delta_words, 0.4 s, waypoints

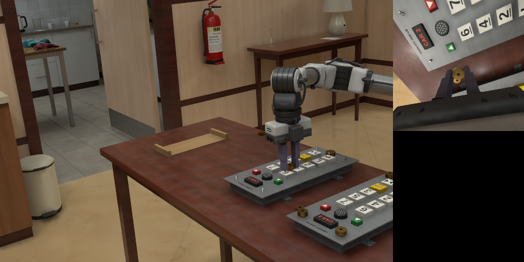R 205 484 1176, 1 100 0, 92 -1 40, 24. Base. Camera 585, -2 30 95, 100 8 0

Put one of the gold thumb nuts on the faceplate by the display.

R left 78 down 1 away 51 ccw 40 tipleft 1 close 7 B500500500
